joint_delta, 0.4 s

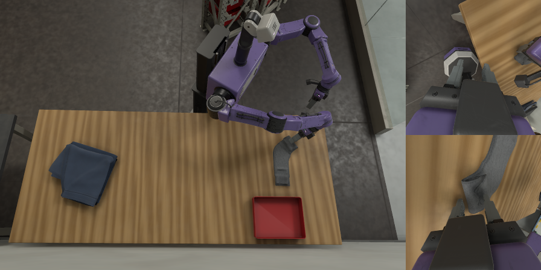R joints 101 -9 49 53 -15 -128 124, 513 -70 830, -29 -54 -79, -37 -70 61, 46. L joints 92 57 87 106 -51 -87 72, 492 165 880, 0 -34 -94, -1 -94 34, 45. Torso joints 668. Base. Camera 269 -783 2274, -14 30 -94, 85 53 4

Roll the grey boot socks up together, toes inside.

R501513496523490513498486
